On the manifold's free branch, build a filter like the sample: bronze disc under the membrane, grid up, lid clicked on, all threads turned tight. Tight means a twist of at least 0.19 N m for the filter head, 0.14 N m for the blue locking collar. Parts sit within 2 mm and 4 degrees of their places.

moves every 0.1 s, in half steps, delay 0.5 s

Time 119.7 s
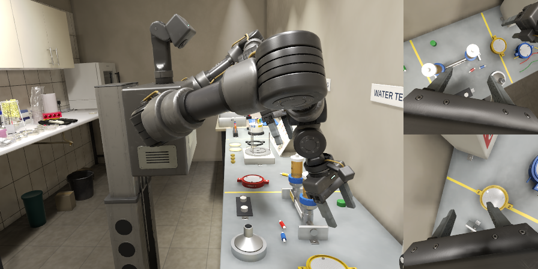C513 R583594404540592494419532451071e534503359 L567561467529592472432499427080e556479544

done
